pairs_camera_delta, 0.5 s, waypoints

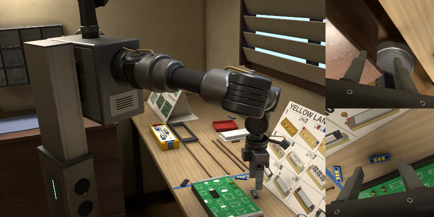R 304 234 1085, 5 95 32, 3 32 -95, 61. L -204 -11 1732, 5 94 32, 81 15 -57, 47. Base. Camera 1415, -6 -95 -32

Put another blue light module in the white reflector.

R: position x=+1 y=+43 z=+16 | L: position x=+0 y=+0 z=+0 | base forward=+0 left=+0 turn_left=+0.0
